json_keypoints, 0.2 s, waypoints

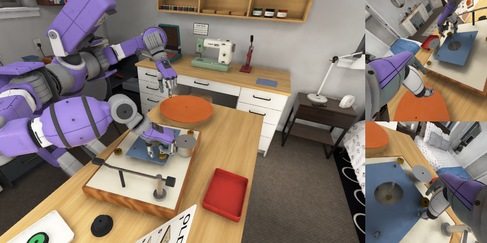R 570 -210 969, 0 0 -100, 91 42 0, 31, tips 15 15 124, 15 79 125, 6 43 74, -10 40 66. L 486 80 1052, 0 0 -100, -82 57 0, 28, tips 15 -17 124, 15 -77 125, 7 -43 74, -10 -40 66. Base. Camera 741 -649 1423, -19 80 -56, 97 25 3
{"right": {"points": [570.6, -210.1, 1089.0, 546.9, -220.8, 969.0, 593.5, -199.0, 968.9], "thumb": [14.7, 14.7, 124.3], "index": [14.8, 79.1, 125.4], "middle": [6.4, 43.2, 73.8], "ring": [-9.8, 40.4, 65.9]}, "left": {"points": [485.7, 80.0, 1171.8, 466.1, 93.6, 1051.8, 505.1, 66.3, 1051.8], "thumb": [15.0, -17.3, 124.0], "index": [14.7, -76.7, 125.1], "middle": [6.5, -43.1, 74.1], "ring": [-9.7, -40.2, 66.0]}, "base": [0.0, 0.0, 0.000]}

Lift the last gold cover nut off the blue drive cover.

{"right": {"points": [570.3, -210.4, 1089.0, 549.6, -219.8, 969.0, 590.5, -200.7, 969.0], "thumb": [14.7, 19.7, 124.3], "index": [14.8, 74.1, 125.4], "middle": [6.4, 43.3, 73.6], "ring": [-9.8, 40.5, 65.8]}, "left": {"points": [485.6, 79.7, 1171.7, 466.1, 93.3, 1051.7, 505.1, 66.2, 1051.7], "thumb": [15.2, -17.1, 124.0], "index": [15.0, -76.1, 125.3], "middle": [6.5, -43.1, 74.2], "ring": [-9.7, -40.4, 65.7]}, "base": [-0.1, 0.0, 0.000]}
